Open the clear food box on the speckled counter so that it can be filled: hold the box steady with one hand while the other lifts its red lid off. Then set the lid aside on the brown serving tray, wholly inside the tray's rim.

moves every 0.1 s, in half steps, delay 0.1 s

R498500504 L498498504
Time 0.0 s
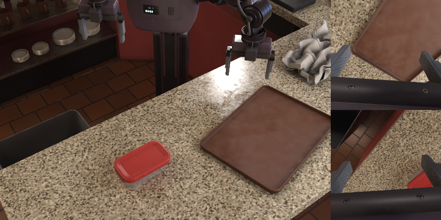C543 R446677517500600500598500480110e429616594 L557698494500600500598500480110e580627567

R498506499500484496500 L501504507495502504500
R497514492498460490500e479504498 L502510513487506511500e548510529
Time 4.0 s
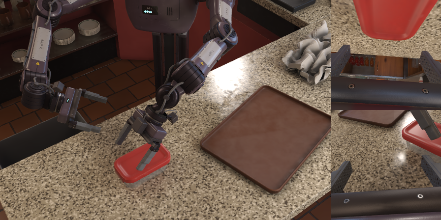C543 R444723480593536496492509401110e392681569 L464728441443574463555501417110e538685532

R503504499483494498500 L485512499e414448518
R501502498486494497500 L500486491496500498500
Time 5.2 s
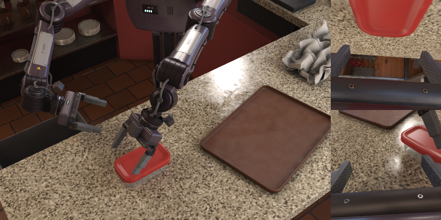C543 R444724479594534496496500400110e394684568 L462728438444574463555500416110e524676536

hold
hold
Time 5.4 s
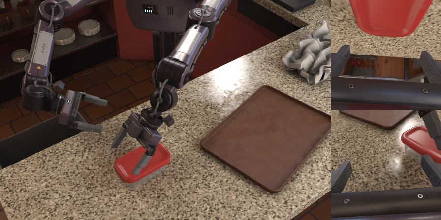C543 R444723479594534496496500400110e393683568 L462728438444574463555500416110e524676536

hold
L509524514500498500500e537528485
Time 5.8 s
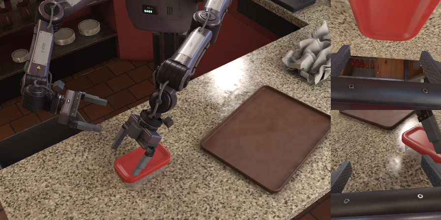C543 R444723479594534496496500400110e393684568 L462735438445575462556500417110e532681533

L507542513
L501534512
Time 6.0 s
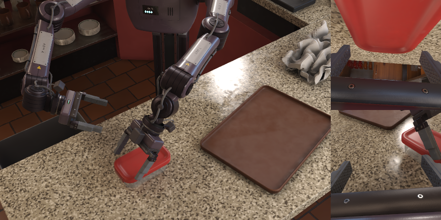C543 R444723479594534496496500400110e393683568 L463738439445574462556500417110e534684533

L502522510
L502512510
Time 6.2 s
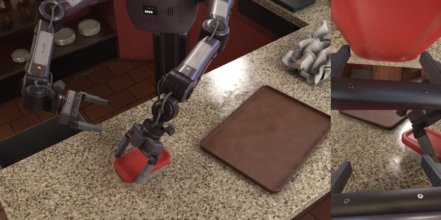C543 R444723479594534496496500400110e393683568 L462742439445574462556500417110e534686533

hold
hold
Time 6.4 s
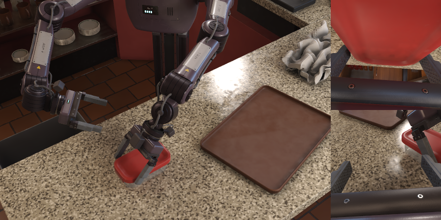C543 R444723479594534496496500400110e393683568 L462742439445574462556500417110e534686533

L504498509500500500460
L504498509500500500460
L504498509500500500460
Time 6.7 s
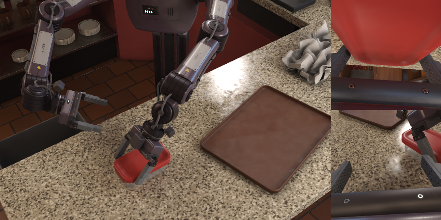C543 R444723479594534496496500400110e393683568 L462742439445574462556500417110e534686533

hold
L504498509500500500460
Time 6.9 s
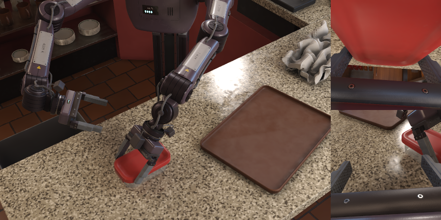C543 R444723479594534496496500400110e393683568 L462742439445575462556500417098e533686533

L504498509500500500490
L504498509500500500490
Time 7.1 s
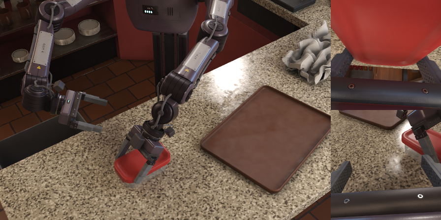C543 R444723479594534496496500400110e393683568 L462742439445575462556500417097e533686533

L504498509500500500490
hold
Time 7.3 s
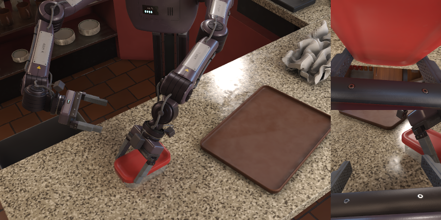C543 R444723479594534496496500400110e393683568 L462742438445575463556500417097e533686533

L503498511
hold
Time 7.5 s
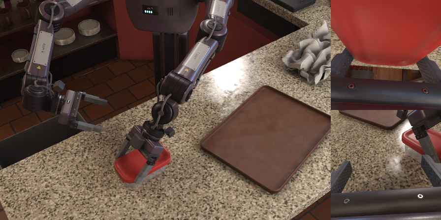C543 R444723479594534496496500400110e393683568 L462742438445575462556500417097e533686533

hold
hold
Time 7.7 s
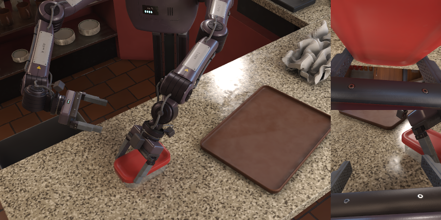C543 R444723479594534496496500400110e393683568 L462742439445575463556500417097e533686533

hold
L504492522500506500500
L505486539500514500500
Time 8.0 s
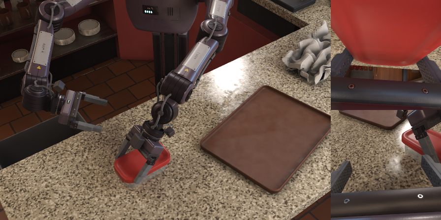C543 R444723479594534496496500400110e393683568 L462741441444575464553500415097e535686533

L508488554499522502500
L509492565502528501500
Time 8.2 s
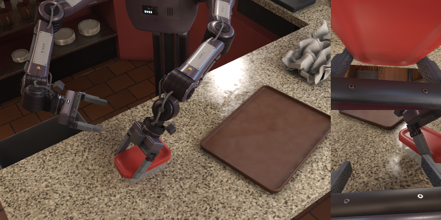C543 R444723479594534496496500400110e393683568 L462740445441574468548499412097e543688532

L509496570502530501500
R504498505 L505496573500532500500
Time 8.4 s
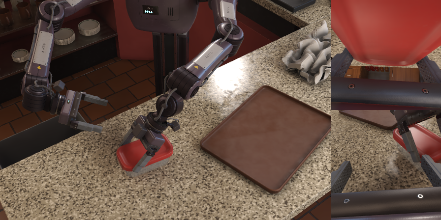C543 R444723479594534496496500400110e393683568 L463740452438574475538500407097e549689532

R516508504 L507498573500532500500
R530520502 L509498570500530500500
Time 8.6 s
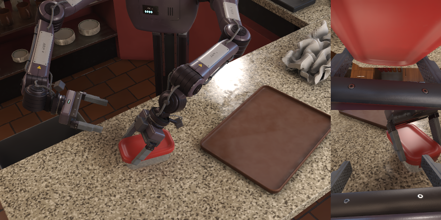C543 R445724479594534496496500400110e394683568 L464740460436574482526499403097e554690532

R538526501 L510500568502530501500
R539526502 L510502564502530501500
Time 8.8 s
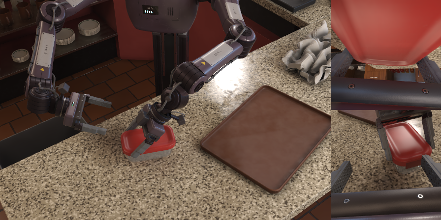C543 R450728479594534496496500400110e395684567 L465740469433574492512500401097e557691533

R535524502 L509502556500526500500
R530520502 L508502549500522500500
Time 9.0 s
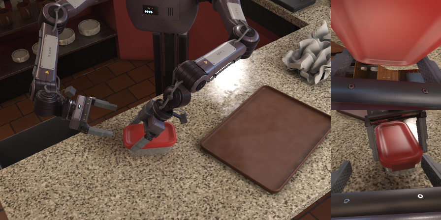C543 R454731479594534496496500400110e397685566 L466740474433574498502500400097e560692533

R523516503 L505506539500516500500
R519512503 L503508524501510498500e496492500
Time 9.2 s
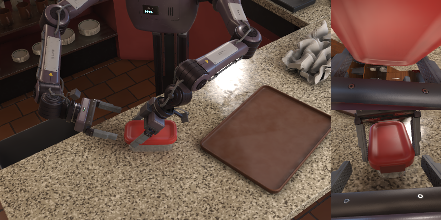C543 R456732479594534496496500400110e398686565 L466741477433574501498500400097e561693534

L502506514
hold
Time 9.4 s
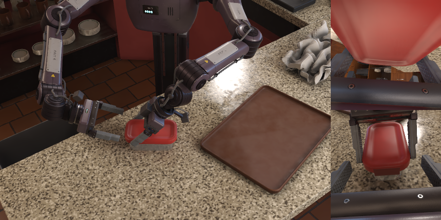C543 R457733478594534496496500400110e398686565 L466742478433575503496500400097e561691534

hold
hold
hold
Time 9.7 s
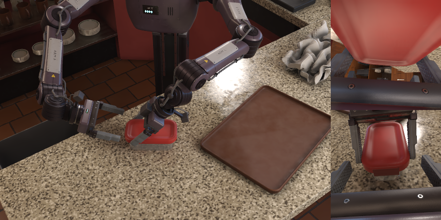C543 R457733479594534496496500400110e398686565 L466742478433575503496500400097e562692534

R500498504
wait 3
R508520506500502500500
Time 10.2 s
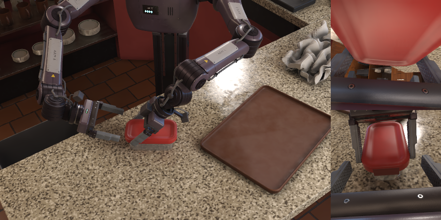C543 R457733479594534496496500400110e398686565 L466742478433575503496500400097e562692534

R519542507500504500500
R530552507500504500500
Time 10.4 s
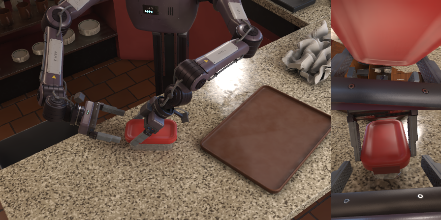C543 R458738479594534495494500400110e399688565 L466742478433575503496500400097e562692534

R537550503498504499500
R544544502
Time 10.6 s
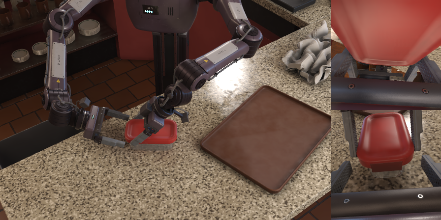C543 R464745479594534493493500400110e401691564 L466742478433575503496500400097e562692534

R546532502
R542522502
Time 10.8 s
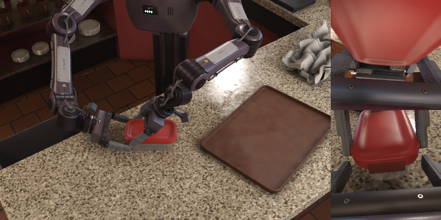C543 R468748479594534493493500400110e404693563 L466742478433575503496500400097e562692534

R536514501
R530506502
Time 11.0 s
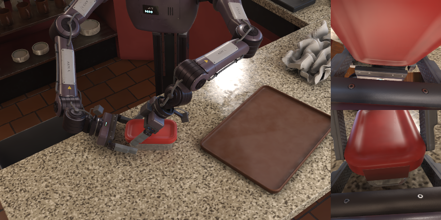C543 R472750478594534493493500400110e406695562 L466742478433575503496500400097e562692534

R523502503
hold
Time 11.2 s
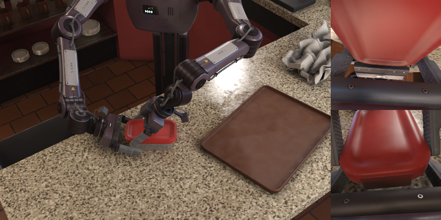C543 R474751478594534493492500400110e407695561 L466742478433575503496500400097e562692534

R503498504
R500498504500500500460
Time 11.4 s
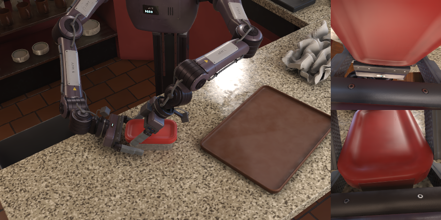C543 R474751478594534493492500400110e407695561 L466742478433575503496500400097e561692534

R500498504500500500460
R501496503500500500460
R501496503
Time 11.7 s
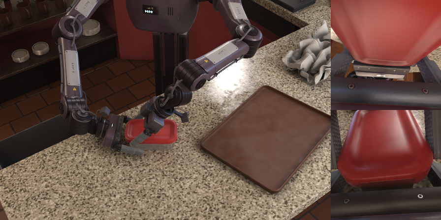C543 R474751478594534493492500400103e407695561 L466742478433575503496500400097e562692534

R502498505500500500460
R500498504500500500460
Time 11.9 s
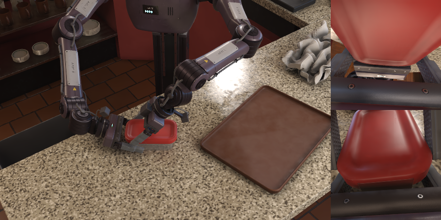C543 R475751478594534493492500400078e408695561 L466742479433575503496500400097e562692534

R502498505500500500490
R502498505500500500490
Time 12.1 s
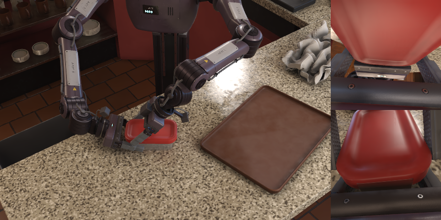C543 R475751478594534493492500400078e408695561 L466742479433575503496500400097e561692534

R502498505500500500490
hold
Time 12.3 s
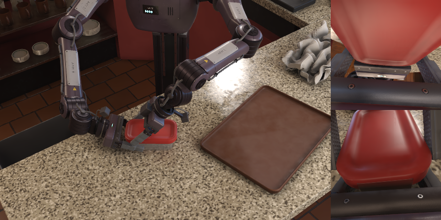C543 R475751478594534493492500400078e407695561 L466742479433575503496500400097e561692534

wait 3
R500502504 L501494503
R500506504 L501486503
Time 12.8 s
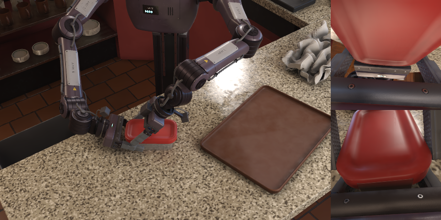C543 R475751478594534493492500400078e408695561 L466742479434575503496500400097e562691534

L501476503
L501468503
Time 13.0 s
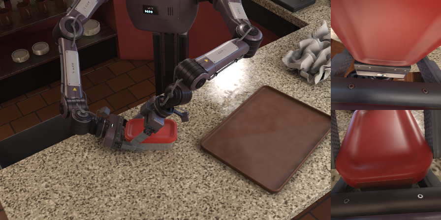C543 R475751478594534493492500400078e408695561 L466739478433574502496500400097e562690534

R500502504 L501470503
R500500504 L499464502
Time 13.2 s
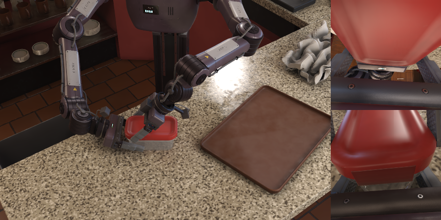C543 R475751478594534493492500400078e408695561 L466735478433574503496500400097e561689533

L498462504
R500498504 L500466504
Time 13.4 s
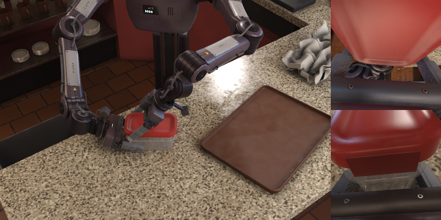C543 R475751478594534493492500400078e408695561 L466732478433575503496500400097e561687533

L501478503
L501492503
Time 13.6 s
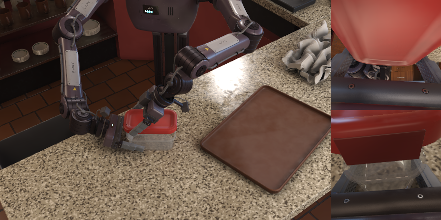C543 R475751478594534493492500400078e408695561 L466729478433575503496500400097e561686533

hold
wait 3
L501498507
